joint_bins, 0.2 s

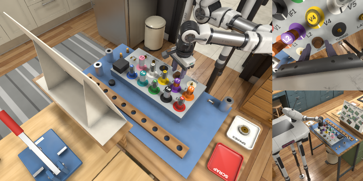R joints -80 94 77 134 78 96 145, 567 73 948, 0 0 -100, -34 -94 0, 47. Torso joints 612. Base. Camera 1123 299 1572, -45 -39 -80, -66 75 0

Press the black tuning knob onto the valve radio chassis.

139 137 114 118 113 134 123 110 128 128 128 128
